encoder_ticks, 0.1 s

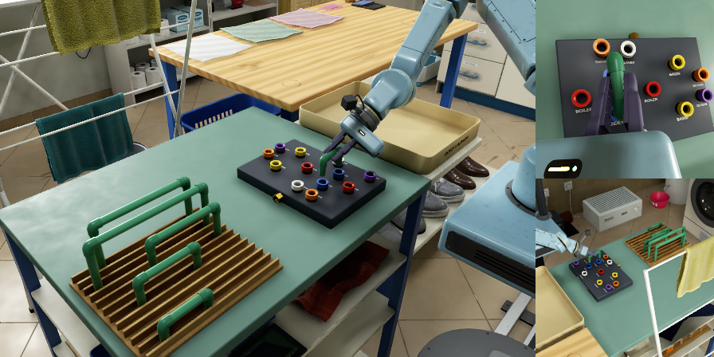R joints 34 58 62 136 -3 -18 92, 448 230 112, 23 78 -59, 93 1 37, 13. Torso joints 524. Camera -71 953 612, 59 -60 -54, -71 -70 0
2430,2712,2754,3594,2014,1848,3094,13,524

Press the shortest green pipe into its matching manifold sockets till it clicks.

2434,2717,2750,3594,2010,1848,3090,0,524
